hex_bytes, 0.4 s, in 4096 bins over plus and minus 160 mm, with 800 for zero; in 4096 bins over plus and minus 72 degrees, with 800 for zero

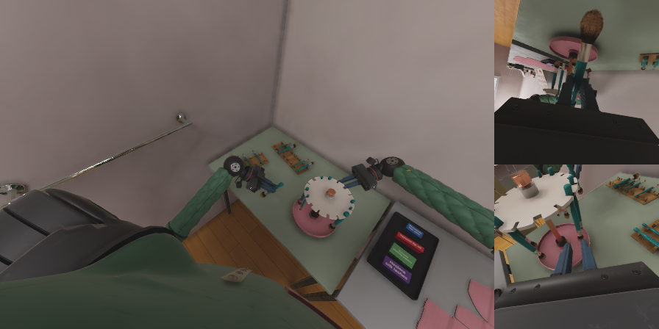R 435 649 418, -87 47 -13, -14 0 99, 18. L 115 646 398, 83 51 -21, 24 0 97, 16. Base. Camera 1565, 0 77 64, 100 0 0

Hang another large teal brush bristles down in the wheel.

9BEBDBB929AC6DE6D9D6B57D4C2B986335B6768E43800800800
